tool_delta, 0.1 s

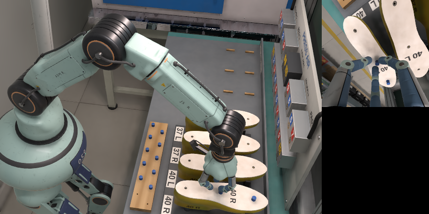R 164 950 568, 0 100 0, 94 0 35, 19, tips 0 -18 147, 15 9 146, -15 8 147. Base. Camera 1137, 0 74 68, 100 0 0

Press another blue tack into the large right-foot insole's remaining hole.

R531466496500500500501t500500500i501500501m499501500 B500500500
